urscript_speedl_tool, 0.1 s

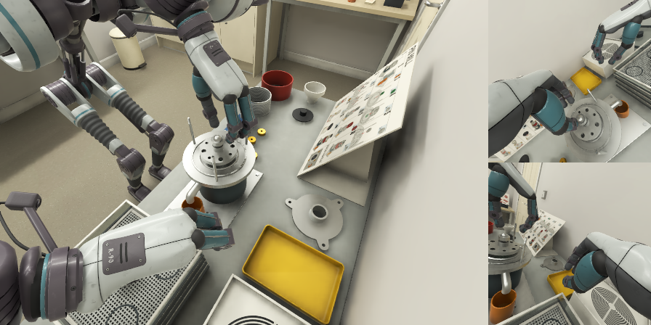R -62 359 135, 36 88 32, 89 -43 16, 15, tips 21 40 153, 30 75 154, 6 75 154. L -41 318 357, 0 100 0, -75 0 66, 37, tips 21 -30 153, 33 -87 155, 9 -87 154. Base. Camera 540, 0 77 63, 100 -1 0

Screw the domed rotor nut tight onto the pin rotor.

speedl(in_tool([0.000, 0.000, 0.000, 0.00, 0.00, 0.00]), a=5) # right
rq_move(223) # right
set_thumb([0.000, 0.000, 0.000]) # right
set_index([0.000, 0.000, 0.000]) # right
set_middle([0.000, 0.000, 0.000]) # right
speedl(in_tool([0.016, -0.006, 0.000, -0.01, 0.02, -0.37]), a=5) # left
rq_move(172) # left
set_thumb([0.000, 0.000, 0.000]) # left
set_index([0.000, 0.000, 0.000]) # left
set_middle([0.000, 0.000, 0.000]) # left
set_base([0.000, 0.000, 0.00])
